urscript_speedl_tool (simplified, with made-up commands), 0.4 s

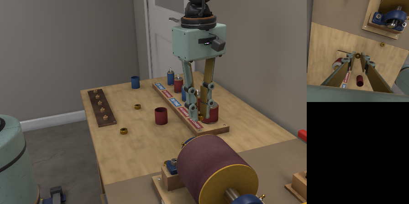R 106 392 799, 0 100 -2, -91 -1 -42, 24. Base. Camera 1300, -3 41 91, 100 6 0

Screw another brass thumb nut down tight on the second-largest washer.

speedl(in_tool([-0.164, -0.102, -0.052, 0.00, 0.00, -0.68]), a=5)
rq_move(233)
set_base([0.000, 0.000, 0.000])
